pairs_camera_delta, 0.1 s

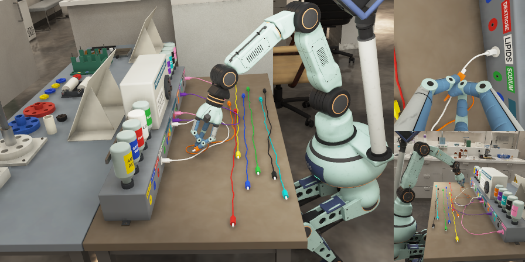R 8 47 1374, -33 92 23, -73 -40 55, 6, tips 0 -7 145, -11 -6 127, -7 11 149. Base. Camera 767, -9 -88 -47

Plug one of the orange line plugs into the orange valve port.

position x=-9 y=-13 z=+26 rotation rx=+0.3 ry=+7.9 rz=+4.9 grip=-6 thumb thumb_x=+0 thumb_y=+11 thumb_z=-6 index index_x=+0 index_y=+0 index_z=+0 middle middle_x=+8 middle_y=-14 middle_z=-7 | base forward=+0 left=+0 turn_left=+0.0
